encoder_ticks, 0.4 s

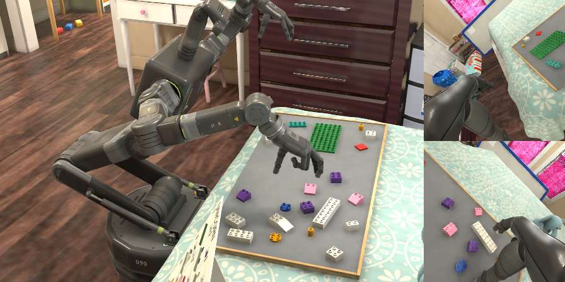R joints 141 68 -100 83 95 -69 4, 640 -430 152, 0 0 -100, 98 19 0, 96, tips 15 -10 124, 24 101 125, 6 104 125, -10 40 67, -21 39 61. L joints 159 81 -75 126 105 -107 48, 385 330 261, 0 0 -100, -100 0 0, 96, tips 15 12 123, 21 -106 124, 4 -106 125, -13 -107 122, -28 -104 102. Torso joints 50. Base. Camera 906 -1732 1000, -32 81 -49, 94 34 -5
3648,2824,914,2991,3132,1265,2095,96,15,-10,124,24,101,125,6,104,125,-10,40,67,-21,39,61,3858,2974,1196,3486,3244,825,2590,96,15,12,123,21,-106,124,4,-106,125,-13,-107,122,-28,-104,102,50,0,0,2048

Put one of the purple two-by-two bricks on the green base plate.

3578,2804,928,2943,3203,1310,1944,59,15,11,124,24,80,126,6,84,125,-10,40,67,-22,39,60,3858,2974,1196,3486,3244,825,2590,96,15,12,123,21,-106,124,4,-106,125,-13,-107,122,-28,-104,102,49,0,0,2048
